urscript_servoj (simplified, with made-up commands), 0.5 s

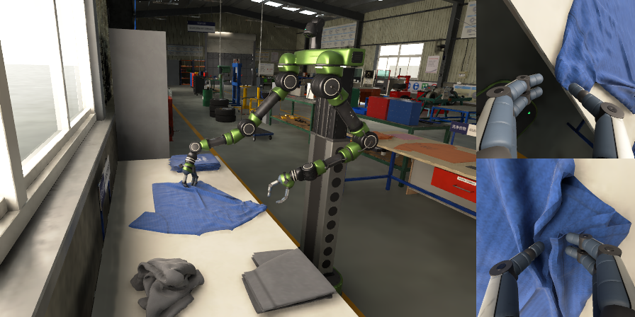R joints 4 35 41 29 -52 124, 686 -224 21, -7 -6 -100, -77 -63 9, 32, tips 0 -26 145, 12 24 146, -12 22 147. L joints -5 -49 116 98 -18 54, 298 174 67, 57 0 -82, 65 -60 46, 40, tips 0 29 145, 12 -28 146, -12 -28 146. Torso joints 718. Base. Camera 971 1612 746, -29 -91 -28, -95 30 3
right: servoj([0.0621, 0.6057, 0.7107, 0.5135, -0.9094, 2.1615])
right: rq_move(190)
right: set_thumb([0.000, -0.026, 0.145])
right: set_index([0.012, 0.024, 0.146])
right: set_middle([-0.012, 0.022, 0.147])
left: servoj([-0.0927, -0.8541, 2.0266, 1.7017, -0.3160, 0.9461])
left: rq_move(175)
left: set_thumb([0.000, 0.029, 0.145])
left: set_index([0.012, -0.028, 0.146])
left: set_middle([-0.012, -0.028, 0.146])
set_torso([0.718])
set_base([0.000, 0.000, 0.0000])

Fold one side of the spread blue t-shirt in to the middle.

right: servoj([0.0915, 0.4983, 0.9959, 0.5281, -1.0450, 2.2046])
right: rq_move(209)
right: set_thumb([0.000, -0.024, 0.145])
right: set_index([0.012, 0.023, 0.146])
right: set_middle([-0.012, 0.023, 0.146])
set_base([0.000, 0.000, -0.0001])
